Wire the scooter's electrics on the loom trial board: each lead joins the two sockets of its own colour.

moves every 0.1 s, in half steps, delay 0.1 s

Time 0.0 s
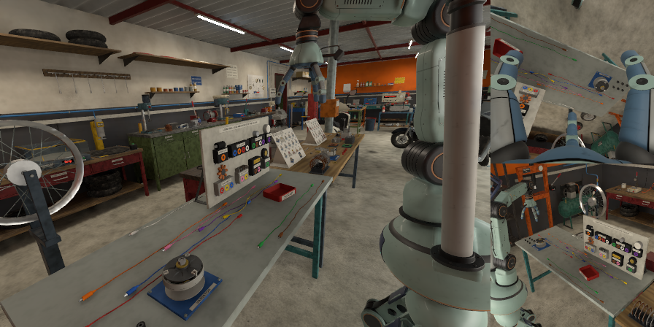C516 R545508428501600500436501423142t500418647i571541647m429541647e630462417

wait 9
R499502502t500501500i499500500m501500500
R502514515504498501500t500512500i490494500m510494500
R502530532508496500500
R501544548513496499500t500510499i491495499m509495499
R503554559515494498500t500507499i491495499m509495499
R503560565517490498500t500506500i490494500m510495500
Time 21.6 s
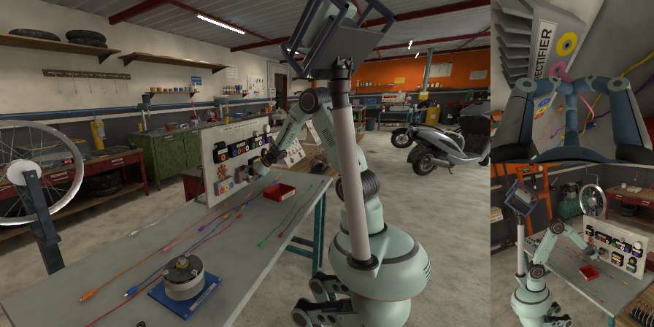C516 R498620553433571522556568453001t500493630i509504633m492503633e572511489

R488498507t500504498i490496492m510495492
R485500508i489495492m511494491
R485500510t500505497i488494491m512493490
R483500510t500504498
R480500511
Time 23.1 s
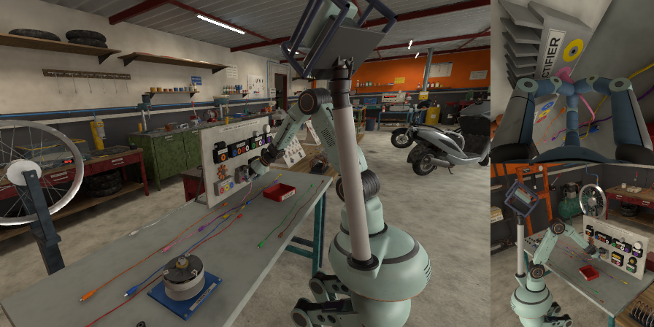C516 R496619555433571522556568452001t500495629i509506632m491505633e571512490

Rt500501500i491494495m510494494
R491504504499500502500
R496504499t500502499i490494493m511494492
R501504496
R501504496t500504498i489493492m512493491
hold
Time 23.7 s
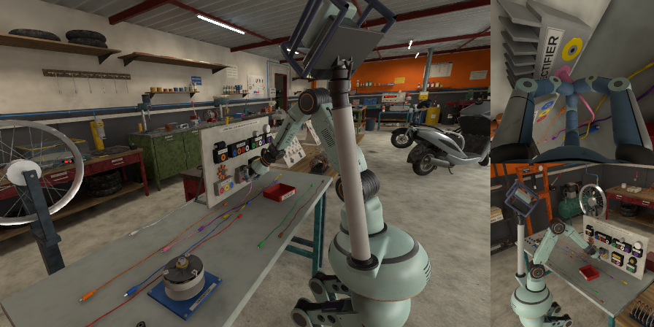C516 R497619554433571522556568452001t500494630i509504633m491504633e571511490

hold
Ri488494491m513494490
Rt500503498i490495492m511495492
Rt500496500i498500496m503500495
R500500500t500490502i505504499m495505499
R504498499t500488503i508506500m492506500
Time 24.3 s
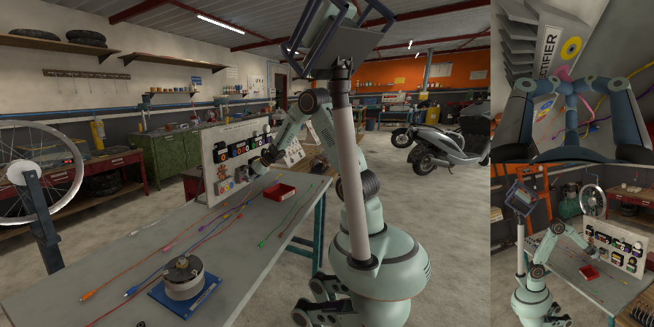C516 R497619554433571522556568452008t500488630i511505631m490505631e571511490

R512494495t500489503i508506501m491507501
R515488490502498501500t500491503i505503501m495503501
R524478473502494499500t500498501i501501501
R532472453501488496500t500501500
R525476430504480495500
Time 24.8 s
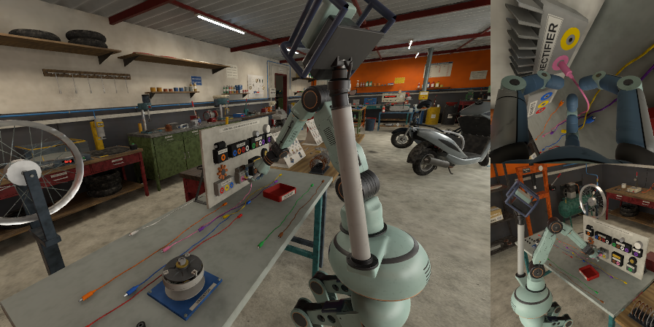C516 R502615548432571520558568456023t500480633i517510633m483510633e575507484

R511486414504472493500
R498492408505466491500
R492496415505466491500
R487500418506466493500
R485502419505466495500
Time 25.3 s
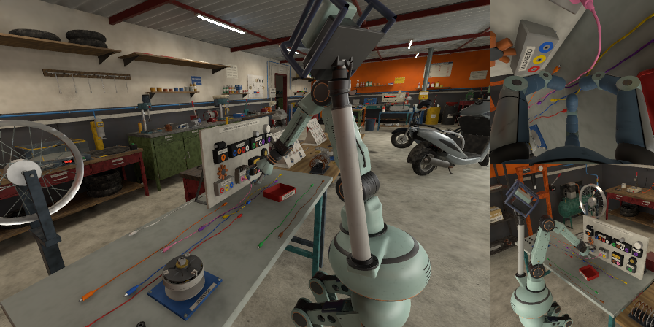C516 R502613522434575503574565481023t500481633i516509633m483510633e580502473

R485502419505466495500
R482504422505466495500
R481506426505466495500
R480508428505466495500
R477508432505466497500
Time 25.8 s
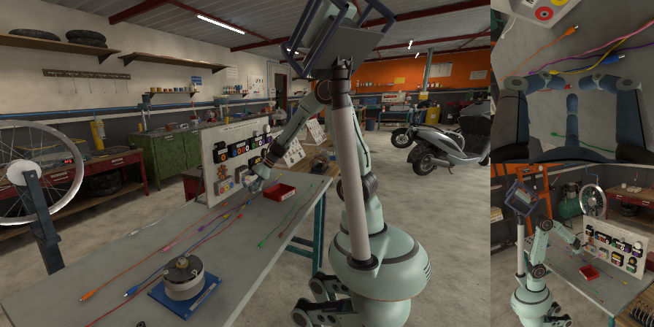C516 R497614501439578487578562510023t500481633i516509633m483510633e581501470

R475512433505466497500
R469518440505466497500
R461524446504466499500
R450534464502472501500
R445544481502480501500
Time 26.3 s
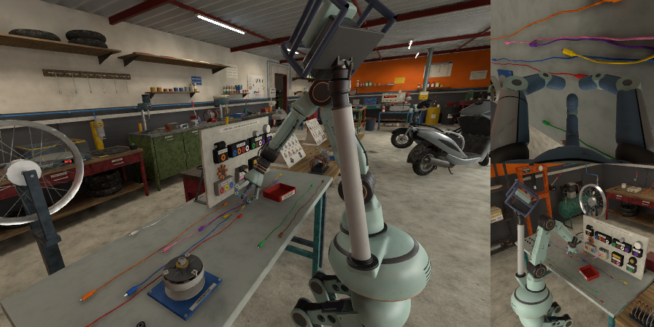C516 R488620487446580474573560533023t500481633i516509633m483510633e573505473

R451542499502490501500
R462534510
R481516509
hold
hold
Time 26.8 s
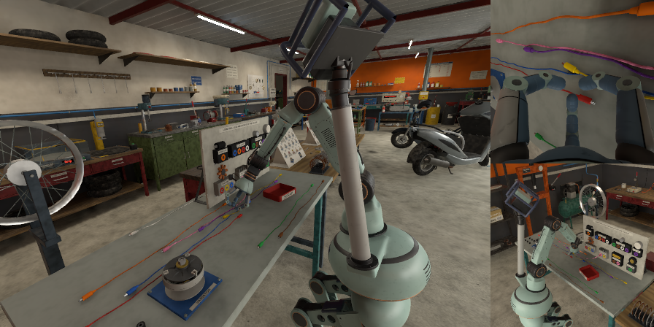C516 R480627488447580472571560537023t500481633i516509633m483510633e563510478

hold
R488512499500504500500
R474524497500508500500
R468528495500510500500
R472528495499510502500
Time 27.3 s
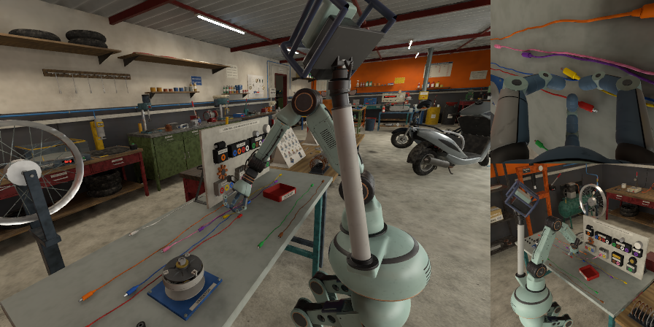C516 R476631487446580475573560533023t500481633i516509633m483510633e559513479

R485526496
R494524498
R498518499
R500512500
hold
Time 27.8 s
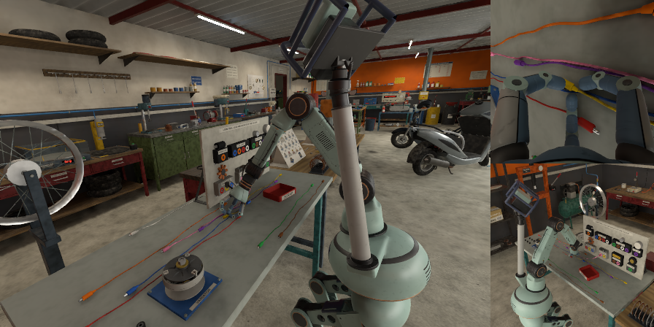C516 R473637487444580476573561531022t500481633i516509633m483508632e555516480

Rm501502500
Ri500501500
hold
Rm500503501
Rt500505500i495498500m505500501
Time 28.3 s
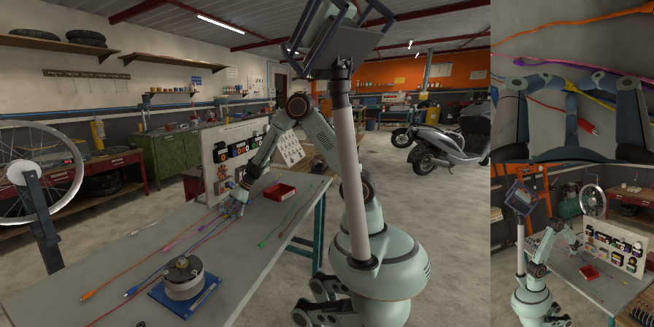C516 R473637487445580476573560531021t500481633i516509633m484508632e555516480

R500504500
R500504500500500500500t500505500i495498500m505499500
R500504500t500504500i495498500m505498500
R500504500t500504500i495498500m505498500
R500504500t500505500i495498500m505499500
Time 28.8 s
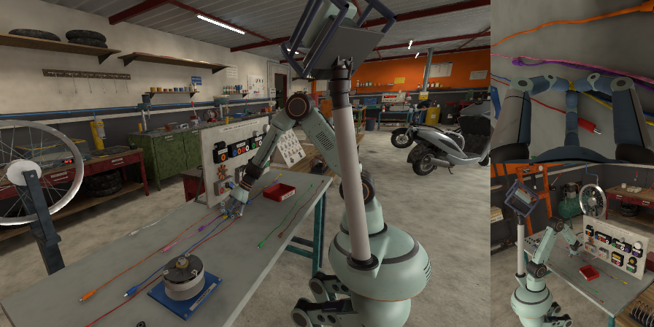C516 R474637487445580476574560531008t500487633i510505633m489505633e555516480

R498506499500502500500t500499500i495498500m501501500
Rt500500499i498499499m503500499
Rt500504498i494497496m507497496
Ri495498496m507498496
hold
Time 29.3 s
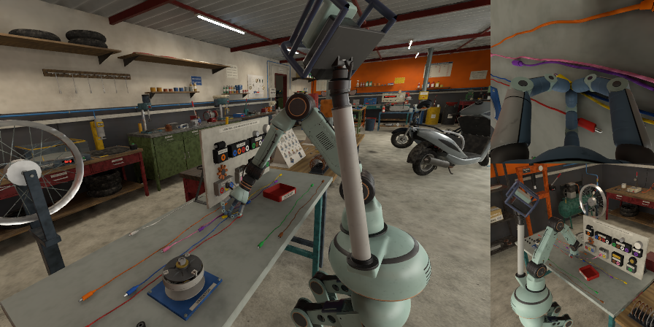C516 R474637487445580477574560531005t500489632i508504633m490504633e555516480

R498502499t500504498i494497495
R500496500i493497495m508497495
R500486500t500503499i492497495m508497495
R500476500t500503499i492497494m509497494
R500466500i491497494
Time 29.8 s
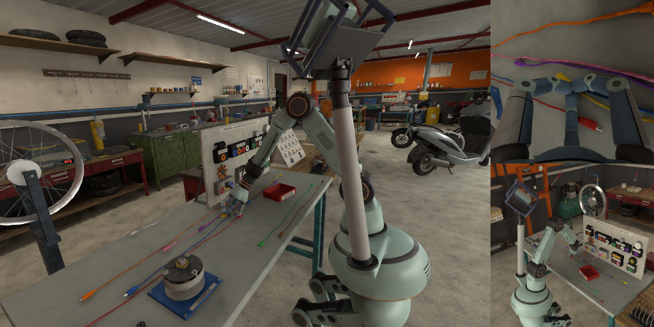C516 R473635487445580477574560531001t500492631i508503633m491503633e556515479

R500464500m509496494
R500476500
hold
hold
hold
R517488490
